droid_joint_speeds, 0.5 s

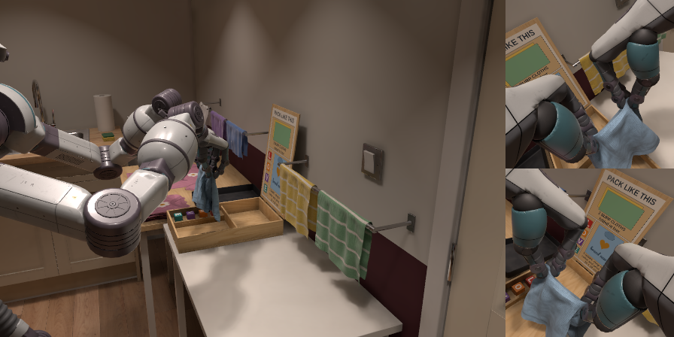R joints 95 21 -65 100 57 -75 42, 732 154 1088, -6 16 -99, 84 54 4, 0, tips 22 45 153, 29 64 155, 5 62 154. L joints 62 43 -18 118 51 -92 33, 706 247 1090, 2 -17 -99, -99 13 -5, 0, tips 20 -44 154, 26 -65 155, 6 -64 154. Torso joints 477. Base. Camera 693 -1215 1543, 12 94 -31, 99 -13 -1

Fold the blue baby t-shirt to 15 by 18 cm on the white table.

[-0.02, 0.20, 0.05, 0.11, 0.10, 0.02, -0.09, 1.00, 0.000, 0.000, 0.000, 0.000, 0.000, 0.000, 0.000, 0.000, 0.000, 0.11, -0.15, -0.15, 0.04, -0.13, -0.09, 0.14, 1.00, 0.000, 0.000, 0.000, 0.000, 0.000, 0.000, 0.000, 0.000, 0.000, -0.003, 0.000, 0.000, 0.000]
